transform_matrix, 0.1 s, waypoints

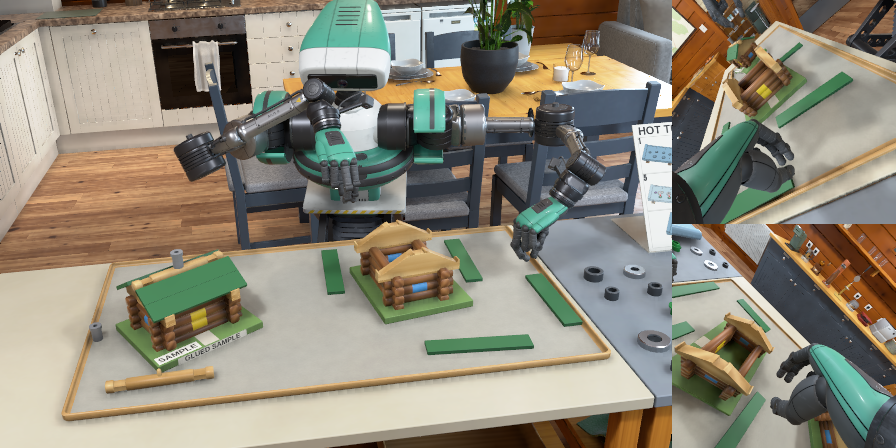R 486 23 1036, 4 1 -100, 91 40 4, 29, tips 15 25 124, 23 68 125, 6 69 125, -10 40 66, -21 39 59. L 442 420 875, 0 0 -100, -28 96 0, 5, tips 15 -37 124, 24 -57 126, 6 -57 125, -10 -40 66, -21 -39 60. Base. Camera 1894 173 1627, -90 -11 -42, -10 99 -4
right matrix: -0.405 0.914 0.037 0.486 0.914 0.405 0.013 0.023 -0.003 0.040 -0.999 1.036; gripper: 0.029; thumb: 0.015 0.025 0.124; index: 0.023 0.068 0.125; middle: 0.006 0.069 0.125; ring: -0.010 0.040 0.066; little: -0.021 0.039 0.059
left matrix: -0.959 -0.285 -0.002 0.442 -0.285 0.959 0.004 0.420 0.000 0.004 -1.000 0.875; gripper: 0.005; thumb: 0.015 -0.037 0.124; index: 0.024 -0.057 0.126; middle: 0.006 -0.057 0.125; ring: -0.010 -0.040 0.066; little: -0.021 -0.039 0.060
base: 0.000 0.000 0.000

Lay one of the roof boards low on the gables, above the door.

right matrix: -0.404 0.914 0.041 0.485 0.915 0.404 0.020 0.023 0.002 0.046 -0.999 1.036; thumb: 0.015 0.025 0.125; ring: -0.010 0.040 0.065; little: -0.021 0.039 0.058
left matrix: -0.969 -0.249 -0.001 0.444 -0.249 0.969 0.005 0.420 0.000 0.005 -1.000 0.862; index: 0.023 -0.057 0.125; middle: 0.006 -0.056 0.125; ring: -0.010 -0.039 0.066; little: -0.021 -0.039 0.059
